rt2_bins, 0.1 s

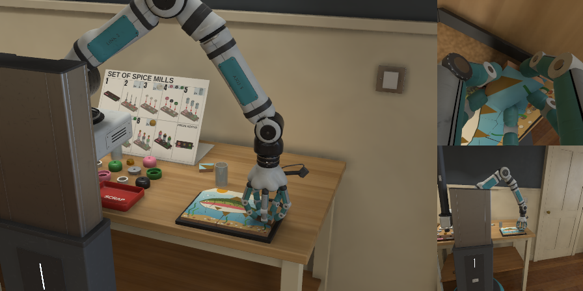R 161 -511 43, 0 0 -100, -91 43 0, 41, tips 0 -27 146, 29 -10 146, 16 22 146, -17 25 146, -32 -11 146. Base. Camera -1039 -856 781, 85 34 -40, 37 -93 -1

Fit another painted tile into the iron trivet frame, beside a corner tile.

0 128 128 127 129 127 131 213 128 128 128 128 128 128 128 128 128 128 128 128 128 128 128 128 128 128
